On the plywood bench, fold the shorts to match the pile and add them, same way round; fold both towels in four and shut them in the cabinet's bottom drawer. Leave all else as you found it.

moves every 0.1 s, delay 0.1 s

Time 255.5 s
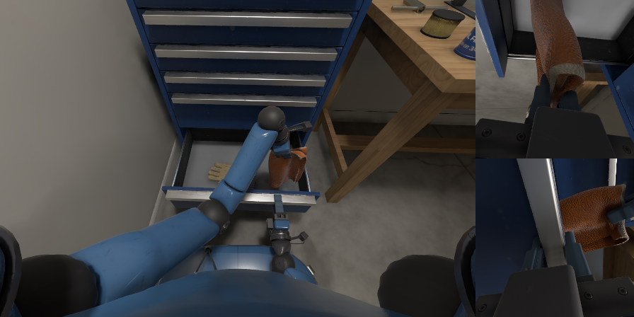C555 R538675325503500600500400500029e580643208 L547645355541590515503482598014e481633292 E500555

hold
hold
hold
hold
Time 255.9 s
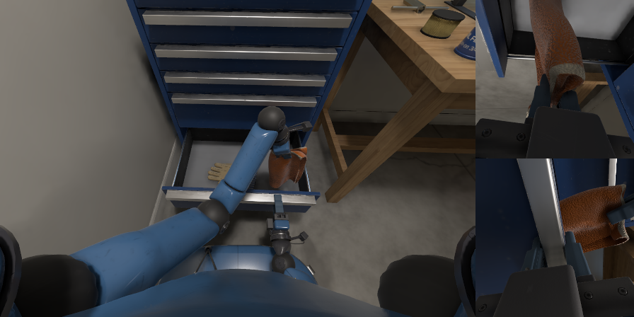C555 R538675325503500600500400500029e580643208 L547645355541590515503482598014e481633292 E500555

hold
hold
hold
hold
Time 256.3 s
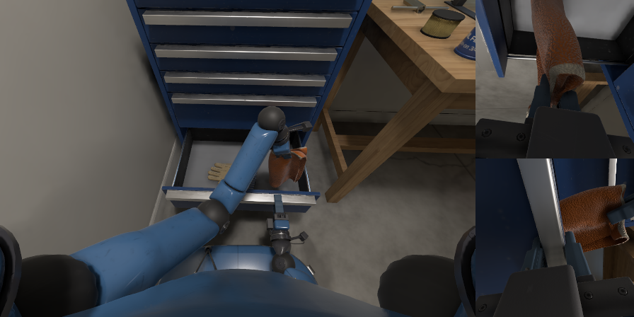C555 R538675325503500600500400500029e580643208 L547645355541590515503482598014e481633292 E500555

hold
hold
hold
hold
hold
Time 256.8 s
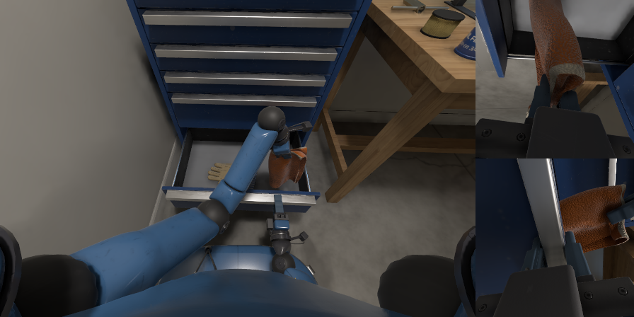C555 R538675325503500600500400500029e580643208 L547645355541590515503482598014e481633292 E500555

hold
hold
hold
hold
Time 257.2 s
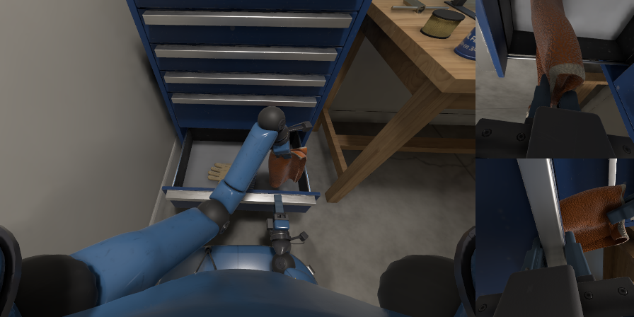C555 R538675325503500600500400500029e580643208 L547645355541590515503482598014e481633292 E500555

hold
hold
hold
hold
